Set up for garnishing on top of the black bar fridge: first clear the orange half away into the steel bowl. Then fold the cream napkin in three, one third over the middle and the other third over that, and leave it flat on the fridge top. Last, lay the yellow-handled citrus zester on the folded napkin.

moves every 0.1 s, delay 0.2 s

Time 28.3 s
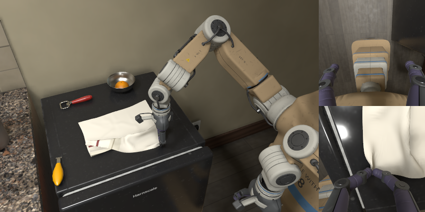C541 R500687419501600499484501599000t500493647i500509647e541598452 L561676339500600500459500591126t500575646i500426647e590598293

R493476529500491500500
R494485535500490500500e506499508
R496492538500488501500
R498502538501489500500
R499508536501489500500
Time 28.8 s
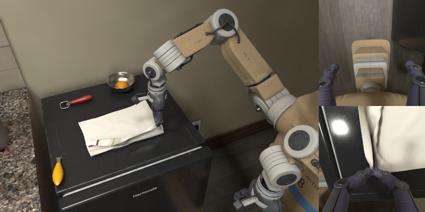C541 R496676434501600499469501595000t500493647i500509647e547594455 L562676339500600500459500591126t500575646i500426647e590598293

R501514533501490500500
R502518528501492501500
R502518522501494501500
R502517517501495500500
R499512513
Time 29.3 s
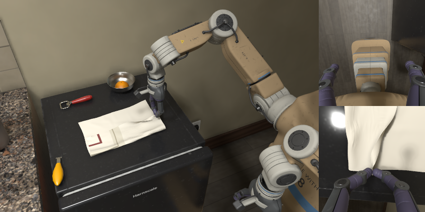C541 R495683451500600499454501589000t500493647i500509647e549598462 L562676339500600500459500591126t500575646i500426647e590598293

R497508511
R499503504t500503497i500494497
R504500496t500494499i500503499
Rt500488499i500510499
Rt500488500i500511500
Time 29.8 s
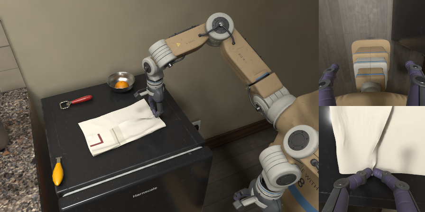C541 R495688456501600500451500587000t500492646i500508647e548601464 L561676339500600500459500591126t500575646i500426647e590598293

Rt500493500
hold
hold
hold
R498499506
R494501513
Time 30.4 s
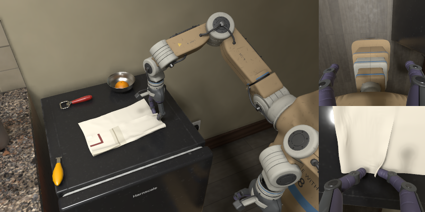C541 R495688455501600500451500587022t500481646i500519646e548601465 L562676339500600500459500591126t500575646i500426647e590598293

R491501517
R490498519t500503500i500496500
R491490518t500503499i500496499e494494486
R492482517t500503500i500497500e497487480
R492477519i500497499e496486478
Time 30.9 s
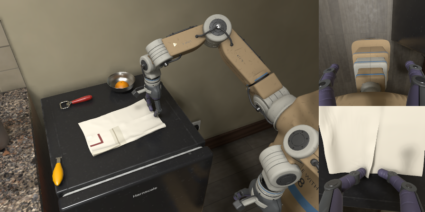C541 R491688461501600500451501587021t500481646i500519646e546602463 L562676339500600500459500591126t500575646i500426647e590598293

R491478524500499501500t500499501i500501501e493492480
R490486529500498500500t500502499i500496499e489502486
R490495530500498500500t500499500i500501501e486511493
R491500525500498500500t500503499i500496499e487513498
R495501518t500500501i500501501
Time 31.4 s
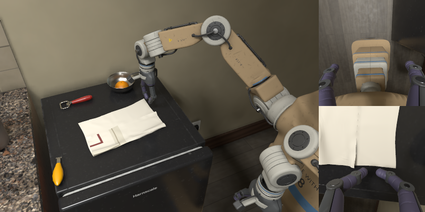C541 R486680473501600500450501586015t500484646i500515646e543597454 L562676339500600500459500591126t500575646i500426647e590598293

R498499510501499501500
hold
hold
hold
hold
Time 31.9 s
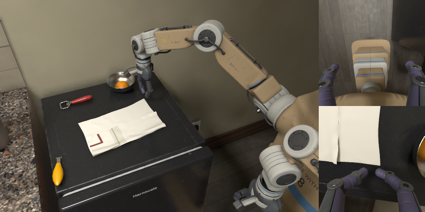C541 R483681481501600500448500585014t500484646i500515647e540601454 L562676339500600500459500591126t500575646i500426647e590598293

R500505499500503500500
R499512498500506500500
R498516498500507500500
R498515498500506501500
R500514499
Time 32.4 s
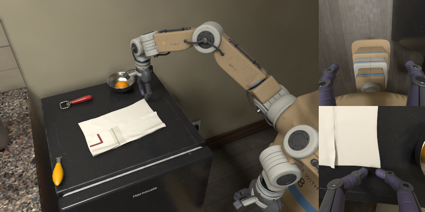C541 R482684481501600500452500588014t500484646i500515647e539602454 L562676339500600500459500591126t500575646i500426647e590598293

R501510499
R502504499
R502501499
Rt500499500i500501500
hold
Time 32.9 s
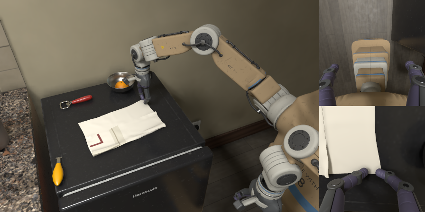C541 R481690480500600500456500590013t500485646i500515646e538605456 L562676339500600500459500591126t500575646i500426647e590598293

Rt500504500i500496500
hold
Rt500504500
Rt500504500i500496500
Rt500504501i500496501
hold
Rt500504501i500496501
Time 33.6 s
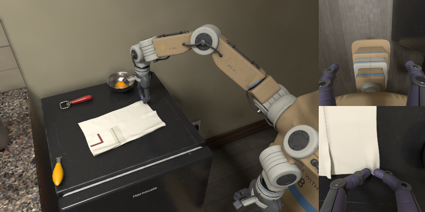C541 R481690480500600500456500590004t500490645i500510646e538605456 L562676339500600500459500591126t500575646i500426647e590598293

Rt500505500i500495500
Rt500501499i500494499
Rt500505498i500493497
Rt500509496i500488495
hold
hold
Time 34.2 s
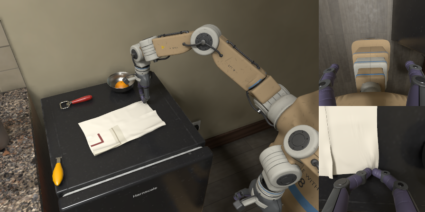C541 R481689480500600500456500590000t500493647i500507647e538605456 L562676339500600500459500591126t500575646i500426647e590598293

hold
R504494497
R507485493
R510476487500499500500
R513472481
R517475475500498500500
R520481470500497499500
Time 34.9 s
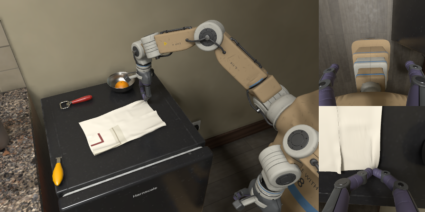C541 R483684477500600500455500589000t500494647i500508648e540601455 L561676339500600500459500591126t500575646i500426647e590598293

R522490467500497499500
R522498467500497500500
R521507468499497500500
R520513470499497499500
R516517476e501506510
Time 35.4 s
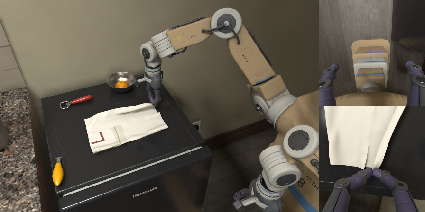C541 R493678462500600501451499587000t500495646i500507647e550589453 L562676339500600500459500591126t500575646i500426647e590598293

R512515482500499500500e499510514
R510511486e498511514
R508507488t500506497e497509511
R504503495t500501498i500495496e496507506
R500500502t500492499i500505498
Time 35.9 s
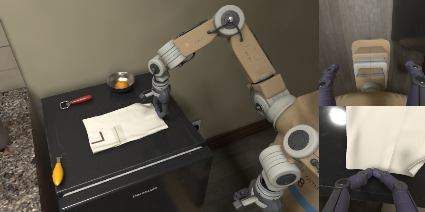C541 R500686451500600500449500586000t500495646i500507648e553591458 L562676339500600500459500591126t500575646i500426647e590598293

R499499505t500487500i500511499
Rt500488501i500512501
hold
R501498499t500497500i500504500
hold
